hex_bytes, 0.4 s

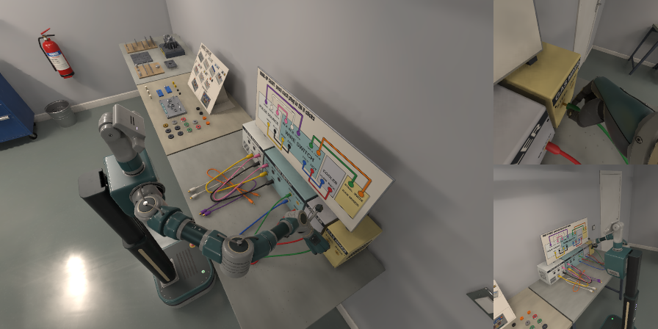R 346 1004 400, 39 89 25, 54 0 -84, 3, tips 18 35 124, 16 59 125, 7 46 62, -10 43 56, -22 42 51. Base. Camera 1979, 0 76 65, 100 -1 0

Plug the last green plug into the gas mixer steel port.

81B7F58137F37FD820FFF8048767BD81D77E7A68008008008008008008008008007FF8007FD
